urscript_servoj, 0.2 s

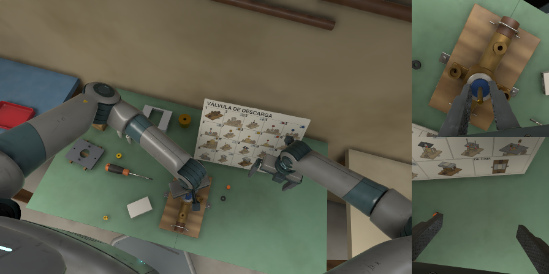R joints 86 53 -119 107 77 -60 58, 534 -338 149, 0 0 -100, 0 -100 0, 128. L joints 63 6 -105 107 58 -83 -30, 379 -74 95, 0 0 -100, -68 73 0, 30. Torso joints 925. Base. Camera 165 -131 1037, 45 8 -89, 36 -93 10
servoj([1.5011, 0.9206, -2.0810, 1.8612, 1.3420, -1.0462, 1.0142]) # right
rq_move(0) # right
servoj([1.0928, 0.1025, -1.8346, 1.8737, 1.0201, -1.4437, -0.5156]) # left
rq_move(196) # left
set_torso([0.925])
set_base([0.000, 0.000, 0.0000])

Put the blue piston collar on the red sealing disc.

servoj([1.0919, 0.1079, -1.8334, 1.8792, 1.0158, -1.4382, -0.5158]) # left
rq_move(172) # left
set_base([0.000, 0.000, 0.0003])
